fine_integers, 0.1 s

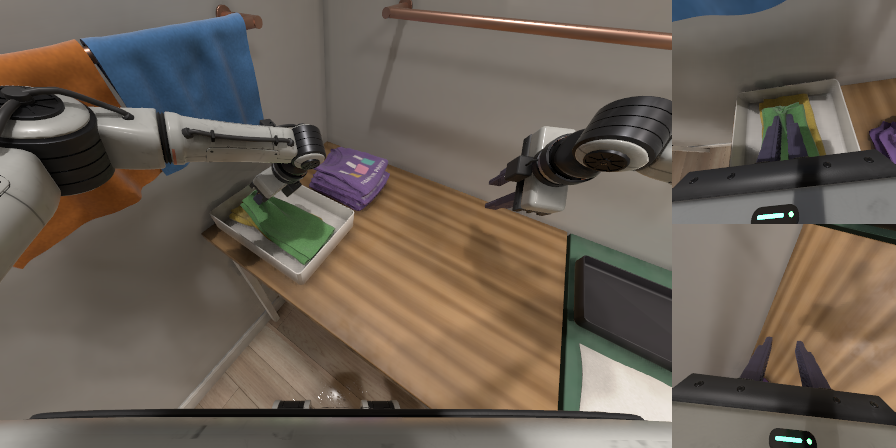R 521 -353 939, 55 -15 -82, -80 22 -57, 44. L 591 200 863, 31 57 -76, 84 -53 -6, 10. Base. Head 0 50. Camera 147 0 1280, 64 0 -77, 0 -100 0
52143,-35266,93912,-16393,21467,-6705,4351,59062,20030,86254,-23249,-12469,-8117,1035,0,0,0,14,8720

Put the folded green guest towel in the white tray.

52138,-35261,93916,-16393,21468,-6707,4351,59455,20719,85842,-23135,-12432,-8264,529,-1,0,-4,14,8711
